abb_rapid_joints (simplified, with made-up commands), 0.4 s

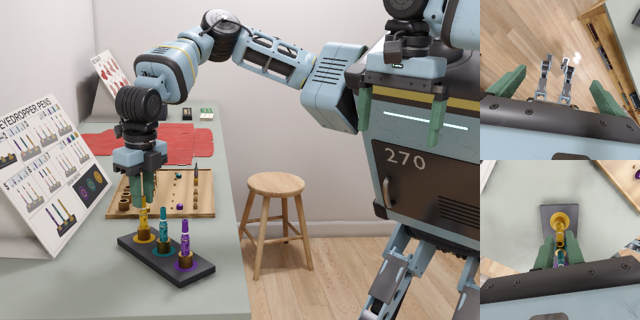R joints -24 133 31 86 118 -65 100, 551 -418 111, 0 -1 -100, -99 -17 1, 21. L joints 148 21 -82 108 -58 98 -89, 363 42 326, 0 0 -100, 0 -100 0, 110. Torso joints 382. Base. Camera 1083 393 526, -68 -66 -32, -71 71 2
T_ROB_R: MoveAbsJ [-24.4,132.9,31.5,85.9,118.4,-65.5,100.1], v10, fine, tool0;
T_ROB_R: g_MoveTo 21.2;
T_ROB_L: MoveAbsJ [148.4,21.1,-82.0,108.2,-57.5,97.9,-88.6], v10, fine, tool0;
T_ROB_L: g_MoveTo 110.0;
Set_torso [382.4];
Set_base [0.0,0.0,0.0];

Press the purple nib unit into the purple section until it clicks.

T_ROB_R: MoveAbsJ [-20.4,131.8,31.3,87.0,118.8,-68.7,99.6], v80, fine, tool0;
T_ROB_L: MoveAbsJ [148.5,21.1,-82.0,108.2,-57.5,97.9,-88.5], v10, fine, tool0;
